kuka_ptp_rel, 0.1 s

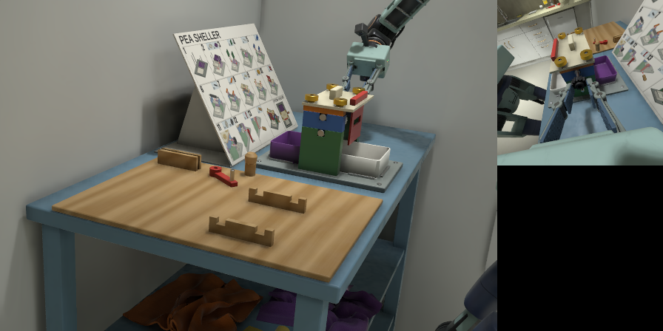R joints 55 55 13 79 29 93 -144, 438 -185 991, 0 87 -50, 100 0 0, 31. Torso joints 391. Base. Camera 116 1196 1262, 36 -88 -31, -91 -40 6

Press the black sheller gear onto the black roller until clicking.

PTP_REL {A1 -0.03, A2 -0.29, A3 0.08, A4 0.54, A5 0.07, A6 -0.29, A7 -0.04}
GRIP(1.1)
